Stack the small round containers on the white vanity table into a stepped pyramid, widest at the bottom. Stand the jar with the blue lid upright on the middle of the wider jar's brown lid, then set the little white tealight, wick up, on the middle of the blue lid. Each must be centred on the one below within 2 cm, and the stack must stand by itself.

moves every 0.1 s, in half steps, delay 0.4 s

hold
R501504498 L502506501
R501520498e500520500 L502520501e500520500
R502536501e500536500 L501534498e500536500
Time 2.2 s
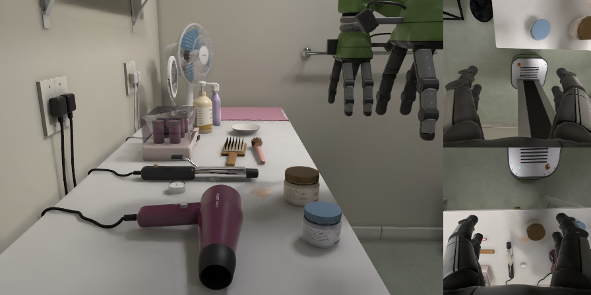C517 R567533449500600500496500400126t518426647i518574647m482574647r482426647e640494457 L564525372500600500504500600126t518574647i518426647m482426647r482574647e635490358

R502544501e500544500 L501542498e500544500
R502538501e500540500 L502538501e500538500
R503524500e500528500 L502526501e500526500
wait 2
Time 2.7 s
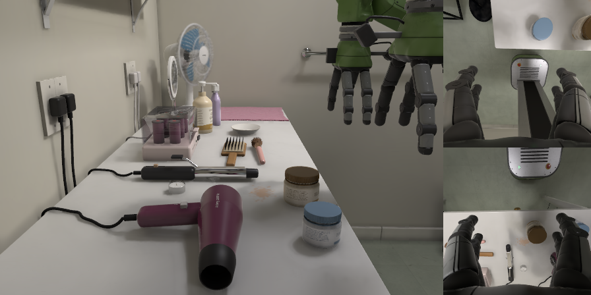C517 R567540449500600500496500400126t518426647i518574647m482574647r482426647e640500457 L564532371500600500504500600126t518574647i518426647m482426647r482574647e635497358

R500500500
hold
hold
R493506480t500504500i500496500m500496500r500504500 L500500483497500500500
R484510458t500510500i500490500m500490500r500510500 L502500464494500501500
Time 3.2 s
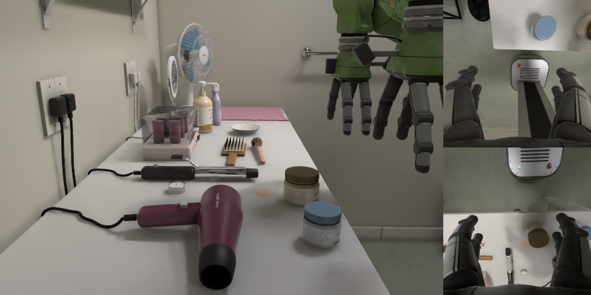C517 R567543449500600500496500400126t518426647i518574647m482574647r482426647e640504457 L564535372500600500505500600126t518574647i518426647m482426647r482574647e635500358

R472516434t500512500i500489500m500489500r500512500 L503498442492500501500
R464520415t500510500i500489500m500489500r500511500 L503498430487500500500e506500502
R461522406t500507500i500489500m500489500r500511500 L503498432487500500500e503504502
R459522404t500505500i500489500m500489500r500511500 L503498442488500499500
R458522403t500505500i500496500m500496500r500504500 L502498454490500500500
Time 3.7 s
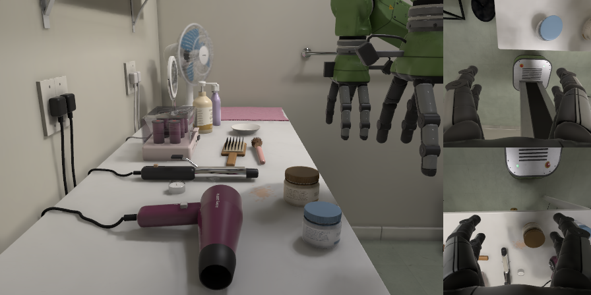C517 R565545443500600500496500400117t518433647i518567647m482567647r482433647e638505457 L564535367499600498505502600126t518574647i518426647m482426647r482574647e636500358

R459524402t500506500i500496500m500496500r500504500 L501498468492500501500
R460524403t500501500i500499500m500499500r500501500e444504455 L502498484494500501500
R461526406t500506501i500483500m500483500r500517500e446502452 L504500495e500498500
R465526414t500499500i500499500m500499500r500501500
R469526424t500503500i500499500m500499500r500501500
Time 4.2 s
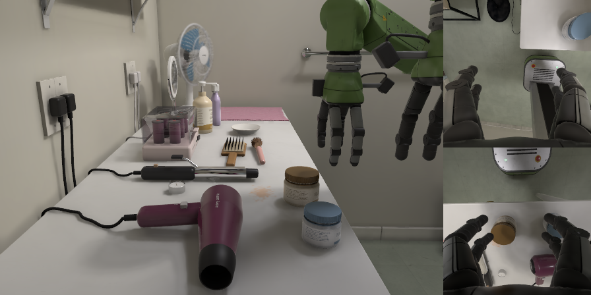C517 R552552415501600501496501400092t518445647i518553647m482553647r482447647e618511448 L564534350499599488504512599126t518574647i518426647m482426647r482574647e637500358

R476524442t500501499i500506499m500506499r500494499
R483520462
R492512481
hold
hold
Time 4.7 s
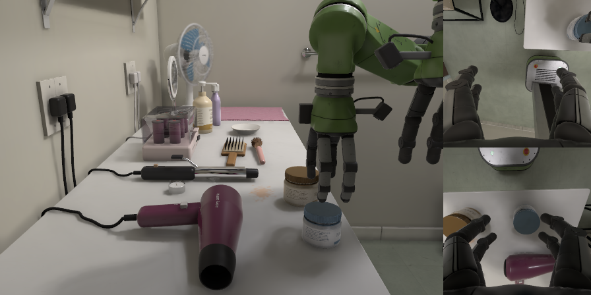C517 R543559395501600501496501400084t518448647i518548647m482548647r482452647e607511437 L565535349499599486505514599126t518574647i518426647m482426647r482574647e637500358

hold
hold
hold
L503498502
R503498502
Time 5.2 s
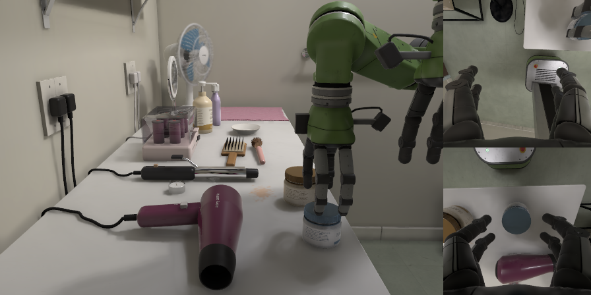C517 R542561391500600500496500400084t518450647i518550646m482550646r482450646e604511434 L565534349499599487505514599126t518574647i518426647m482426647r482574647e637500358

hold
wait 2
R500516503t500507500i500495500m500495500r500505500
R500534503
R500546503i500494500m500494500r500506500
R500546503i500495500m500495500r500505500
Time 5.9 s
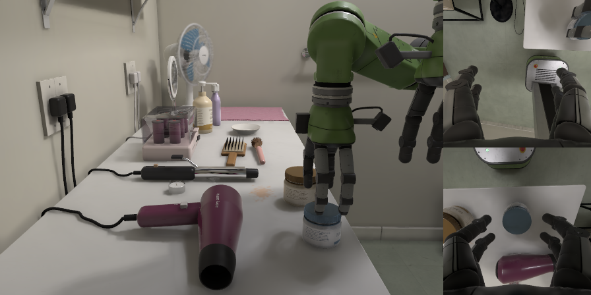C517 R542561392500600500496500400084t518450647i518550646m482550646r482450646e605511435 L565534349499599487504513599126t518574647i518426647m482426647r482574647e637500358

R500538503
R502524501t500501500
R502512501t500503500i500496500m500496500r500504500
Rt500508499i500488499m500488499r500512499
Rt500501500i500500501m500500501r500499500
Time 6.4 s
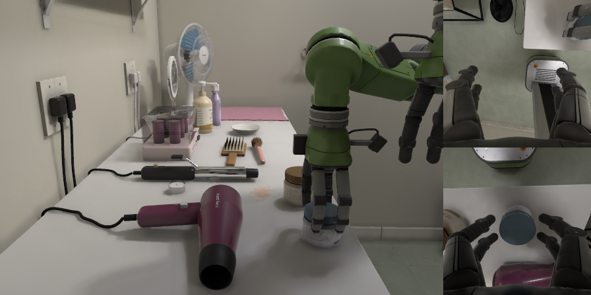C517 R541572392500600500496500400071t518456647i518543646m482543646r482457646e605515435 L565534349499599487505513599126t518574647i518426647m482426647r482574647e637500358

Ri500503500m500503500
hold
Rt500498500i500503500m500503500r500497500
Rt500503500i500497500m500497500r500503500
Rt500509500i500491500m500490500r500510500
